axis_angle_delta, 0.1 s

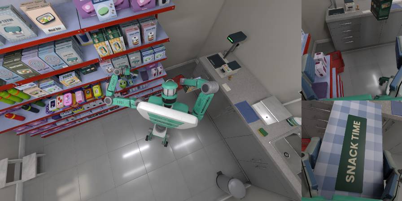R 463 -227 374, 51 -66 -56, -79 -61 0, 92. L 343 445 498, 48 -84 -25, -84 -52 13, 116. Base. Camera -376 39 1529, 37 13 -92, 30 -95 -1

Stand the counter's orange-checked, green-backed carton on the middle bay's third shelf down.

right position: 0.1 -0.1 0.0; rotation: 0.57 0.61 0.56 0.1; gripper: 8.7
left position: 0.2 -0.1 0.0; rotation: 0.90 0.32 -0.29 0.1
base: -2.5 1.9 2.2
